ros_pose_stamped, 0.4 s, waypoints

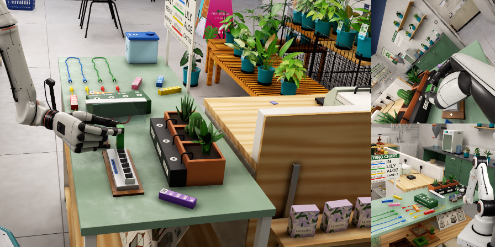R 508 -512 108, 94 -34 -11, -34 -94 0, 10, tips 23 45 176, 22 89 178, 9 64 89, -15 61 79, -31 60 72. Base. Camera -147 -1754 773, 54 73 -41, 82 -57 7
pose: {position: {x: 0.5083, y: -0.5124, z: 0.1082}, orientation: {x: 0.733, y: -0.128, z: 0.658, w: 0.115}}
gripper: {position: 0.0096}
thumb: {thumb_x: 0.0226, thumb_y: 0.0453, thumb_z: 0.1762}
index: {index_x: 0.0223, index_y: 0.0886, index_z: 0.1780}
middle: {middle_x: 0.0094, middle_y: 0.0637, middle_z: 0.0887}
ring: {ring_x: -0.0147, ring_y: 0.0608, ring_z: 0.0793}
little: {little_x: -0.0314, little_y: 0.0597, little_z: 0.0721}
base: {forward: 0.0000, left: 0.0000, turn_left: 0.000}

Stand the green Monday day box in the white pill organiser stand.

pose: {position: {x: 0.5085, y: -0.5120, z: 0.1061}, orientation: {x: 0.732, y: -0.129, z: 0.659, w: 0.115}}
gripper: {position: 0.0169}
thumb: {thumb_x: 0.0224, thumb_y: 0.0380, thumb_z: 0.1764}
index: {index_x: 0.0222, index_y: 0.0948, index_z: 0.1781}
middle: {middle_x: 0.0094, middle_y: 0.0627, middle_z: 0.0917}
ring: {ring_x: -0.0147, ring_y: 0.0598, ring_z: 0.0813}
little: {little_x: -0.0314, little_y: 0.0587, little_z: 0.0741}
